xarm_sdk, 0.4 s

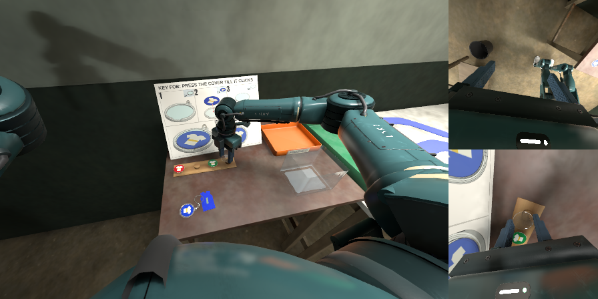R 504 -181 35, 0 0 -100, -92 -39 0, 40. L 354 455 301, 0 0 -100, 0 -100 0, 110. Base. Head -20 43. Camera 108 -29 469, 69 -25 -68, -34 -94 0
right.set_servo_cartesian([503.5, -180.5, 35.5, -179.9, -0.2, -66.8])
right.set_gripper_position(308)
left.set_servo_cartesian([353.7, 455.5, 301.2, -180.0, 0.0, 0.0])
left.set_gripper_position(850)
base.move(0.0, 0.0, 0.0)
head.move(-20.0, 42.9)

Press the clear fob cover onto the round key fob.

right.set_servo_cartesian([455.5, -120.5, 50.1, -179.9, -0.2, -66.8])
right.set_gripper_position(291)
left.set_servo_cartesian([353.4, 455.7, 301.2, -180.0, 0.0, 0.0])
